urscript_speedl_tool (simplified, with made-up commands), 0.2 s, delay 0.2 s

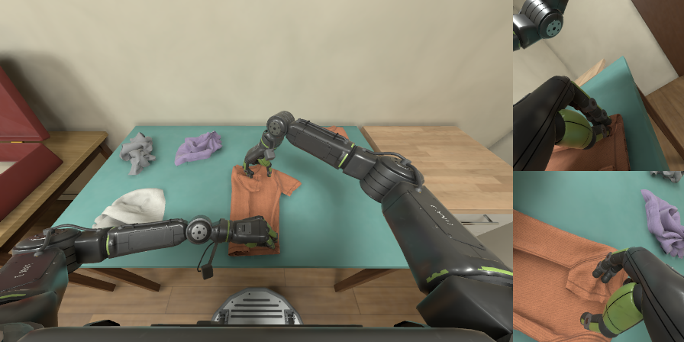R 14 490 426, 23 97 -6, -94 24 23, 53, tips 15 13 124, 24 81 125, 6 82 125, -10 41 65, -22 40 59. L 46 544 187, 58 82 3, -82 58 -5, 0, tips 14 -37 125, 23 -47 125, 7 -50 127, -10 -43 56, -22 -42 51. Base. Head 0 48. Camera 1369, 0 74 67, 100 0 0

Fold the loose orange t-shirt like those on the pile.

right: speedl(in_tool([-0.026, -0.102, 0.009, -0.23, 0.09, 0.42]), a=5)
right: rq_move(108)
right: set_thumb([0.000, 0.000, 0.000])
right: set_index([0.000, 0.000, 0.000])
right: set_middle([0.000, 0.000, 0.000])
right: set_ring([0.000, 0.000, 0.000])
right: set_little([0.000, 0.000, 0.000])
left: speedl(in_tool([0.001, -0.002, 0.001, 0.00, 0.00, 0.00]), a=5)
left: rq_move(255)
left: set_thumb([0.000, 0.000, 0.000])
left: set_index([0.000, 0.000, 0.000])
left: set_middle([0.000, 0.000, 0.000])
left: set_ring([0.000, 0.000, 0.000])
left: set_little([0.000, 0.000, 0.000])
set_base([0.000, 0.000, 0.00])
set_head([0.00, 0.00])
